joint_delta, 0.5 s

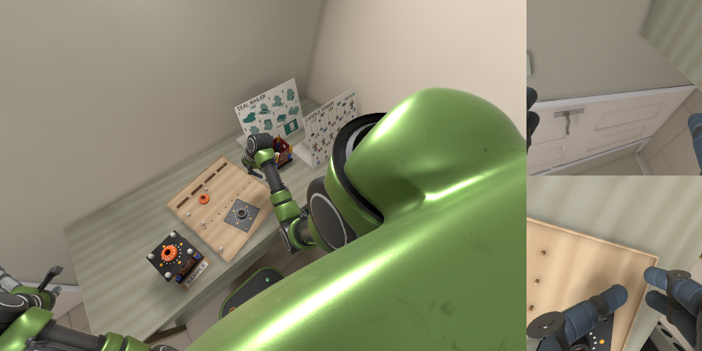R joints 18 5 105 18 -96 130, 471 -345 129, -23 -18 -96, -77 -56 30, 15, tips 0 2 140, 12 34 147, -12 35 147. L joints 25 0 130 0 -109 0, 524 427 301, 80 37 -47, -43 -20 -88, 126, tips 0 75 145, 12 -74 147, -12 -74 147. Torso joints 689. Base. Head -40 57. Camera 87 -44 901, 42 -34 -84, -64 -77 0

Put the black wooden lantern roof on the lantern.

R407374566624566377501t500499500i500500500m500500500 L500500499500500500500 B500500500 E501499
